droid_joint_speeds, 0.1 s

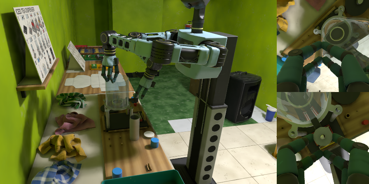R joints 90 11 -106 115 -113 91 44, 370 -7 968, 32 -17 -93, -46 -89 0, 29, tips 18 -22 130, 19 23 131, -19 7 125, -19 -7 125. L joints 97 12 -89 67 -85 95 -76, 541 33 1098, 0 1 -100, -66 -75 -1, 0, tips 18 3 131, 19 -8 132, -19 -7 131, -19 5 131. Torso joints 772. Base. Camera 640 1082 1484, -21 -89 -40, -97 23 2

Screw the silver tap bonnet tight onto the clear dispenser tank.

[-0.16, -0.23, 0.18, -0.60, 0.31, 0.31, 0.89, 0.87, -0.001, -0.011, 0.003, 0.000, 0.021, 0.013, 0.000, 0.000, 0.000, 0.000, 0.000, 0.000, 0.00, 0.01, 0.00, 0.01, 0.00, 0.00, 0.01, 1.00, 0.000, 0.000, 0.000, 0.000, 0.000, 0.000, 0.000, 0.000, 0.000, 0.000, 0.000, 0.000, 0.000, 0.000, 0.000, 0.00]
